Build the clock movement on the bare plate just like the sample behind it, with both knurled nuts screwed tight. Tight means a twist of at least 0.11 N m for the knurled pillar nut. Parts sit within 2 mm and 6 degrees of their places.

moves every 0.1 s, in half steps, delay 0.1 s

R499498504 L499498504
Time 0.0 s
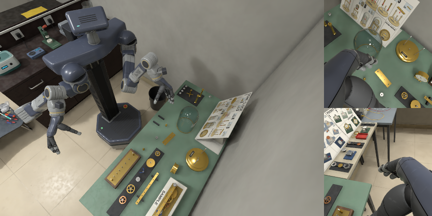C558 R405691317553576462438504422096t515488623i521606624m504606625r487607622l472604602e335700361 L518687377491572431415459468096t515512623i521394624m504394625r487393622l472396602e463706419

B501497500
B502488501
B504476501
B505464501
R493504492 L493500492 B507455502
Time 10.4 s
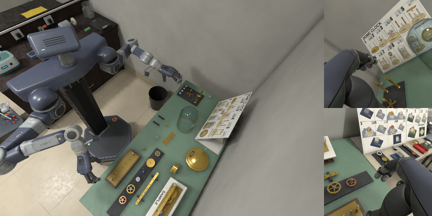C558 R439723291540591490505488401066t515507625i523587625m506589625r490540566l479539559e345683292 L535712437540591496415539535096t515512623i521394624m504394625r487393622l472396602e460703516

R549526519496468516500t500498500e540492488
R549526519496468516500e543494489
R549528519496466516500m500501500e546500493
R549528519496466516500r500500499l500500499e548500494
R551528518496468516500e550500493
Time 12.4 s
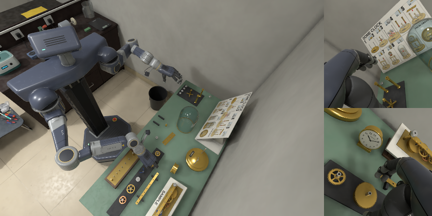C558 R502759314499600500581500441067t515506625i524588625m506588625r490540566l478539559e409693299 L535712437540591496415539535096t515512623i521394624m504394625r487393622l472396602e460703516

hold
hold
R496498499
hold
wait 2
R502518499
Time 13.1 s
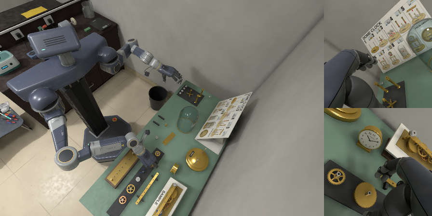C558 R502759314500600500581500441067t515506625i524588625m506588625r490540566l478539559e408693298 L535712437540591496415539535096t515512623i521394624m504394625r487393622l472396602e460703516

R506536498501500498500
R504542499
R500536500
R498524501e506508505
R498512501
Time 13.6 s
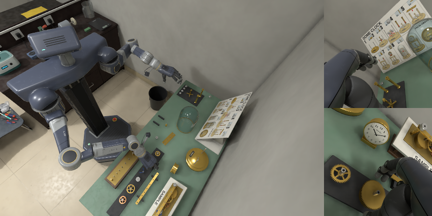C558 R503768314500600500581500441067t515506625i524588625m506588625r490540566l478539559e409698299 L535712437540591496415539535096t515512623i521394624m504394625r487393622l472396602e460703516

hold
R496502501
Rt500503500i500496500m500496500
Rt500504500i500495500m500495500
R498498499i500495500m500495500
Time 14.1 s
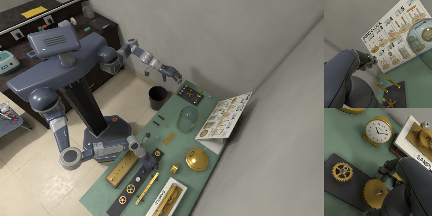C558 R503769314501600500581500441064t515507625i524586625m506586625r490540566l478539559e410698300 L535712437540591496415539535096t515512623i521394624m504394625r487393622l472396602e460703516

Rt500503500i500495500m500495500
Rt500503500i500495500m500495500
Rt500504500i500495500m500495500
Ri500495500m500495500
Rt500504500i500499500m500498500
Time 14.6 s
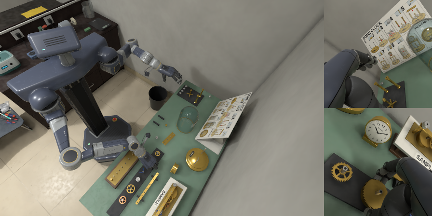C558 R503769314501600500581500441051t515513625i524578626m506579626r490540566l478539559e410698300 L535712437540591496415539535096t515512623i521394624m504394625r487393622l472396602e460703516

Rt500504500i500501500m500501500
Rt500504500i500501500m500501500
Rt500502499i500497499m500497499
Rt500505499i499493499m500493499r500501498l501500499
Rt501510499i499492499m500491498r500500497l501500497
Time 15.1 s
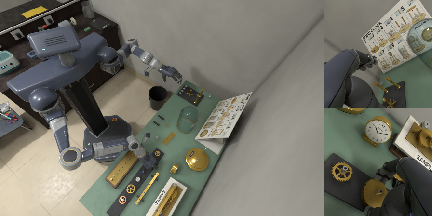C558 R503769314501600500581500441049t515515624i524578625m506579625r490540566l478539559e410698300 L535712437540591496415539535096t515512623i521394624m504394625r487393622l472396602e460703516

Rm500493499r500500497
R496496501r500500497l501500497
R496492501r500500497
R498486501r500500497l500500498
R498482501r500500497l500500498
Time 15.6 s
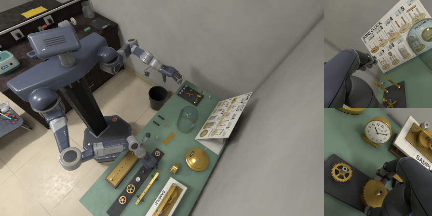C558 R503768314501600500581500441047t515515625i524577625m506577626r490540560l479539555e410698300 L535712437540591496415539535096t515512623i521394624m504394625r487393622l472396602e460703516

R496480499
R496478499r500501498l500501498
R498474501
R498468501
R498466499t500510498r499501498l500501499
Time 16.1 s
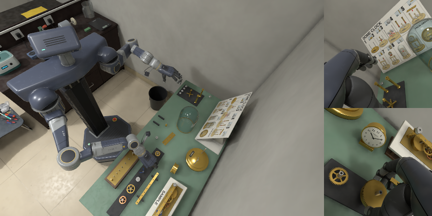C558 R503762314501600500581500441047t516515625i524577625m506577626r491541558l479540552e409695299 L535712437540591496415539535096t515512623i521394624m504394625r487393622l472396602e460703516

R498476499
hold
Rr500502499l500501499
hold
R494496500
R482482501e489484493
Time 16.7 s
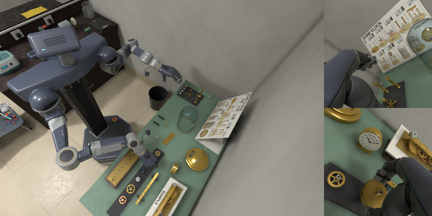C558 R503759314501600500581500441047t515515624i524577625m506577626r490543556l478542551e409694299 L535712437540591496415539535096t515512623i521394624m504394625r487393622l472396602e460703516

R468464503e481470487
R445454504498502501500
R425452506
R409466509499500502500
R400484509e432480475
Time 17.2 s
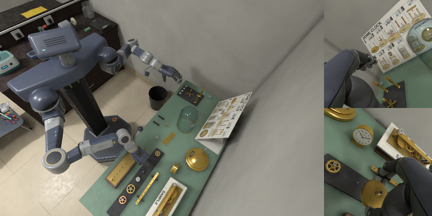C558 R490750315501600499580499441047t515515624i524577625m506577626r490543556l478542551e400687294 L535712437540591496415539535096t515512623i521394624m504394625r487393622l472396602e460703516

R409494509e440482482
R425500506499500502500e450490486
R447508505
R466514504
R482510503
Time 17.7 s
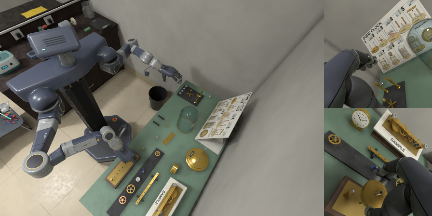C558 R470750317499600498581499441047t515515624i524576625m506577626r490543556l478542551e385684289 L535712437540591496415539535096t515512623i521394624m504394625r487393622l472396602e460703516

hold
hold
hold
R499502498
R499504498t499511499m500495498
R498506499
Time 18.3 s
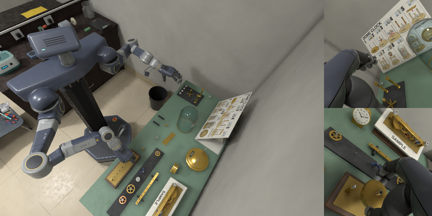C558 R469751317499600498581500441047t515515624i524576625m506577625r490543556l478542551e384685289 L535712437540591496415539535096t515512623i521394624m504394625r487393622l472396602e460703516

R498506499
R498506499
R498506501
R496506501
R498506501
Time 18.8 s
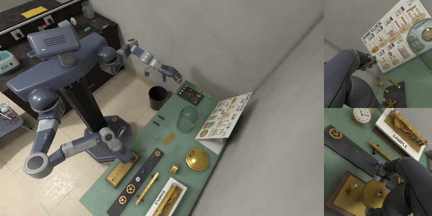C558 R469753317499600498580500441047t514515624i524576625m506577625r490543556l478542551e384686289 L535712437540591496415539535096t515512623i521394624m504394625r487393622l472396602e460703516

R498506501
R498506501
hold
hold
Rt502511499i500496500
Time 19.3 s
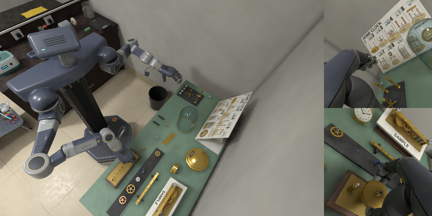C558 R469755317499600498581500441047t514515624i524576625m506577625r490543556l478542551e384688289 L535712437540591496415539535096t515512623i521394624m504394625r487393622l472396602e460703516

hold
R498500499
R498510499
R498520501
R498526501e504508501
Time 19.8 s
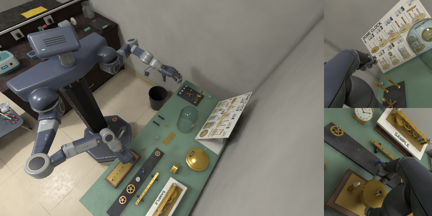C558 R469756317499600498581500441047t515515624i524577626m506577625r490543556l478542551e384688289 L535712437540591496415539535096t515512623i521394624m504394625r487393622l472396602e460703516

R498524501
R498522501
R498520501t500508499m500496499
R498512501t500503500i500499500m500499500
Rt500499500i500501500m500501500
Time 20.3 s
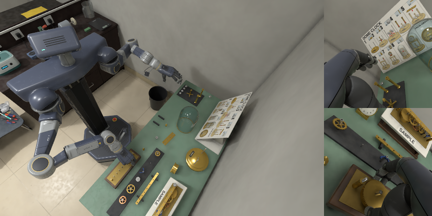C558 R469763317499600498581500441047t515515624i524577626m506577625r490543556l478542551e385692289 L535712437540591496415539535096t515512623i521394624m504394625r487393622l472396602e460703516

Rt500498500i500503500m500502500
Rt500497500i500504500m500503500
Rt500496500i500504500m500504500
Ri500505500m500505500r500498504l500498504
Rl500499503
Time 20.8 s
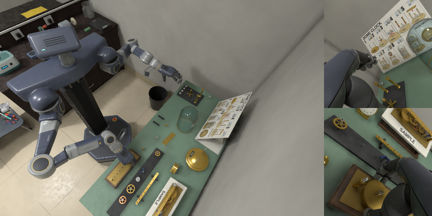C558 R469763317499600498581500441056t515510624i524581626m506581625r490543556l478542551e385692289 L535712437540591496415539535096t515512623i521394624m504394625r487393622l472396602e460703516

Rr500498507l501498506
Ri499501500r500500504l501500503
Rr500500504l500500503
Rl500500502
Rr500500502
Rr500500502
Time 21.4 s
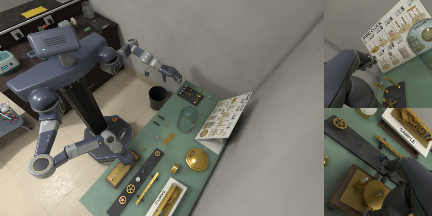C558 R469763317499600498581500441060t515509624i523584626m506584625r490541564l478540558e385692289 L535712437540591496415539535096t515512623i521394624m504394625r487393622l472396602e460703516

Rl501500501
R498496501r500499501
R498476501
R498454499l500499501
R497436489e487460498
R496432472e476454497
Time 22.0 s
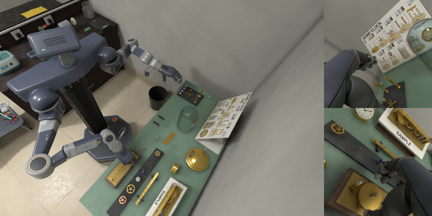C558 R469756317499600498581500441060t515509624i523584626m506584625r490540566l479539560e384690289 L535712437540591496415539535096t515512623i521394624m504394625r487393622l472396602e460703516

R494456439e461472495
R492486411e443492492
R490502398e444500494
R490504397501500498500e449504497
R490500397e462506499
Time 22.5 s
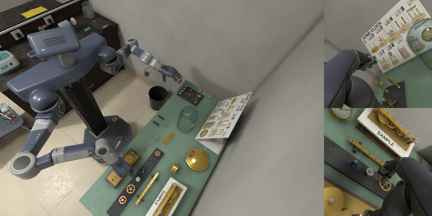C558 R467749296499600498581500441060t515509624i523584626m506584625r490540566l479539560e373683288 L535712437540591496415539535096t515512623i521394624m504394625r487393622l472396602e460703516

R490502398e468508499
R490504398502500499500e479510500
R491508400e487516500
R492522412499500498500e496526499
R493540429e500534500
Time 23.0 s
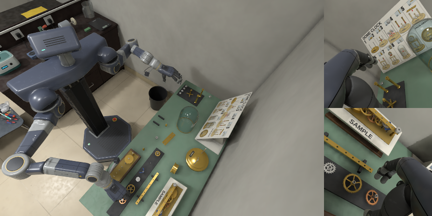C558 R465751269500600500581500441060t515509624i523584626m506584625r490540566l479539560e366686288 L535712437540591496415539535096t515512623i521394624m504394625r487393622l472396602e460703516

R494550458e506536500
R497544484e504524501
R498526499
R498508501
hold
